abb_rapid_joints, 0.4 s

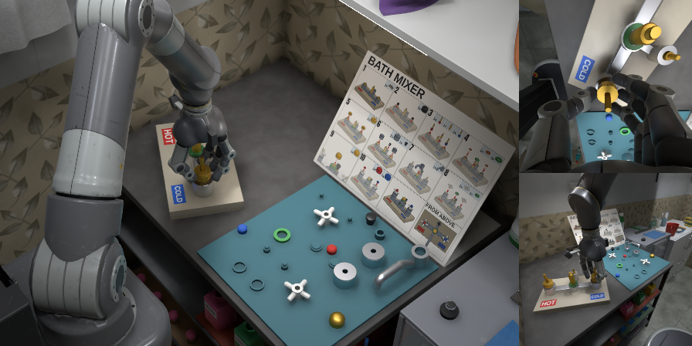R joints -40 43 -7 101 -2 42 23, 516 313 102, 0 0 -100, 99 -11 0, 33, tips 0 -26 176, 30 20 177, 0 31 178, -30 20 177. Torso joints 878. Base. Camera -219 -719 1343, 47 53 -71, 75 -66 0
MoveAbsJ [-39.9,42.7,-7.2,101.5,-2.2,42.3,22.9], vmax, fine, tool0;
g_MoveTo 33.3;
Set_thumb [0.0,-26.1,175.9];
Set_index [30.3,19.6,176.5];
Set_middle [0.0,30.5,178.5];
Set_ring [-30.3,19.9,176.7];
Set_torso [878.0];
Set_base [0.0,0.0,0.0];

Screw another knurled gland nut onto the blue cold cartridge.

MoveAbsJ [-49.9,44.7,-19.9,100.9,11.5,44.5,62.7], vmax, fine, tool0;
g_MoveTo 18.4;
Set_thumb [0.0,-16.9,173.2];
Set_index [30.3,20.0,176.6];
Set_middle [0.0,16.2,174.9];
Set_ring [-30.3,19.8,176.8];
Set_base [0.1,0.0,0.0];
